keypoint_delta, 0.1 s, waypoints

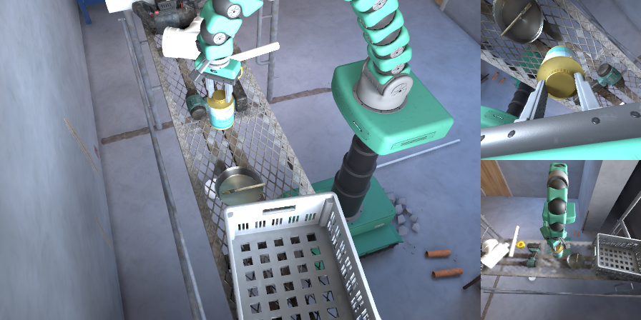R -69 772 790, 0 100 1, -93 -1 37, 42. Camera 1055, -1 81 59, 100 2 0

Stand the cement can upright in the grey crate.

R536491431493500509506500486
